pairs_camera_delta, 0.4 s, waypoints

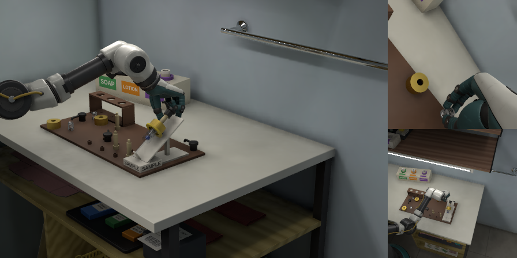R -66 -12 1747, 19 96 20, 61 -27 75, 8, tips 15 35 124, 24 57 126, 6 58 125, -10 40 61, -21 39 56. Base. Camera 1469, 0 -94 -35

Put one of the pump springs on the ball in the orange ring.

position x=+20 y=-89 z=+19 rotation rx=+0.1 ry=+9.7 rz=+3.8 grip=-8 thumb thumb_x=+2 thumb_y=+11 thumb_z=-3 index index_x=-1 index_y=-7 index_z=-2 middle middle_x=+0 middle_y=-6 middle_z=-2 ring ring_x=+0 ring_y=+1 ring_z=-4 little little_x=+0 little_y=+0 little_z=-3 | base forward=+0 left=+0 turn_left=+0.0
